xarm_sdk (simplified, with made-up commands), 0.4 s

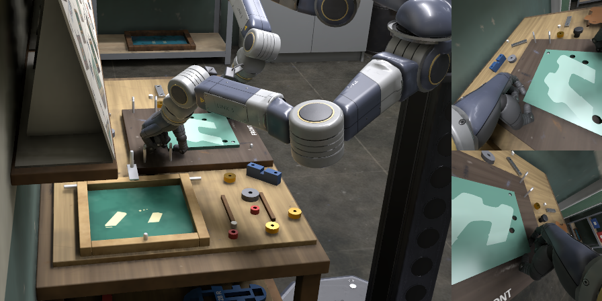R 369 -165 27, -12 -2 -99, 70 -71 -7, 9, tips 17 30 107, 18 63 107, 6 45 63, -10 43 56, -22 42 51. L 522 -2 29, -26 -15 -95, -70 71 8, 11, tips 16 -29 105, 17 -66 108, 6 -45 63, -10 -43 56, -22 -42 51. Base. Camera 733 1335 727, -22 -86 -46, -97 22 5
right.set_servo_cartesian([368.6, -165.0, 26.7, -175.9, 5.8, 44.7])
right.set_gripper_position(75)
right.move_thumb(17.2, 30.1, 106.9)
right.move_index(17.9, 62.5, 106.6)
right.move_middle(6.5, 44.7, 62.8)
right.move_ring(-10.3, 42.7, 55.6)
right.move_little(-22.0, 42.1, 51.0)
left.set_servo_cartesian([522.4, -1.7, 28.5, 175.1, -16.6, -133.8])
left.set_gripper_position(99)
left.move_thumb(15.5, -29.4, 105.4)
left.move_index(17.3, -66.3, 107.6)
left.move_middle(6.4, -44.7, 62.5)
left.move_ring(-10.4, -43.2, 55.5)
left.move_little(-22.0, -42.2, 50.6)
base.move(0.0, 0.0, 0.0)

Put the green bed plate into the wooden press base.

right.set_servo_cartesian([371.0, -168.8, 40.5, -175.5, 5.6, 44.7])
right.set_gripper_position(138)
right.move_thumb(17.1, 26.1, 107.8)
right.move_index(17.9, 66.5, 106.7)
right.move_middle(6.5, 44.8, 62.7)
right.move_ring(-10.5, 43.0, 55.2)
right.move_little(-21.4, 41.7, 51.4)
left.set_servo_cartesian([522.9, -1.7, 45.9, 174.9, -16.7, -134.1])
left.set_gripper_position(132)
left.move_thumb(15.5, -26.9, 105.4)
left.move_index(17.3, -68.4, 107.6)
left.move_middle(6.4, -44.2, 64.5)
left.move_ring(-10.5, -42.4, 57.4)
left.move_little(-21.8, -41.2, 52.1)
base.move(0.0, 0.1, 0.0)
